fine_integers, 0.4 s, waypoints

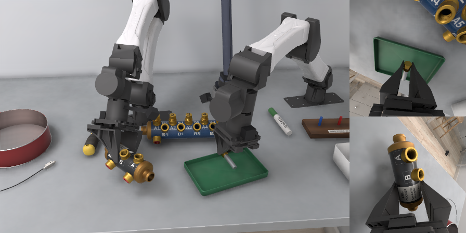R 318 -375 67, 58 -24 -78, 48 -68 56, 53. L 317 -119 51, 8 -10 -99, -23 97 -11, 19. Camera 999 -387 636, -82 17 -55, 20 98 0
31833,-37469,6654,24351,9203,6681,5263,31740,-11934,5079,-3663,30478,-1601,1886

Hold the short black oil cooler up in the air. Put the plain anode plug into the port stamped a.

32572,-33781,8099,22481,11953,7334,4236,31210,-11558,8974,-4313,31786,-3773,886
